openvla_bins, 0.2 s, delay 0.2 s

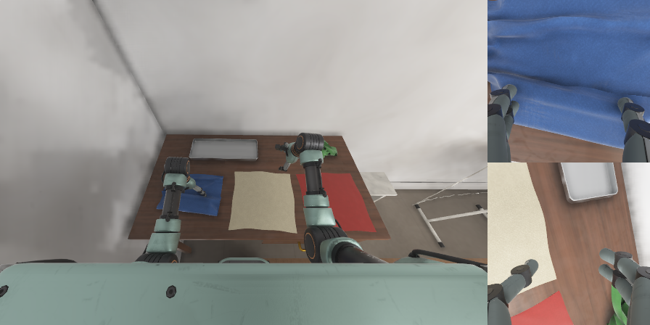R 188 -17 788, -17 21 96, 22 -94 25, 79, tips 0 -49 146, 12 47 147, -12 47 147. L -261 148 769, -12 57 81, 99 6 10, 126, tips 0 74 146, 12 -75 147, -12 -74 147. Base. Head 0 55. Camera 1560, 2 -57 -82

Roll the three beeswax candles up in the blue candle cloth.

128 128 128 128 128 128 161 128 128 128 128 128 128 128 128 128 128 127 131 128 128 128 255 128 128 128 128 128 128 128 128 128 128 128 128 128 128
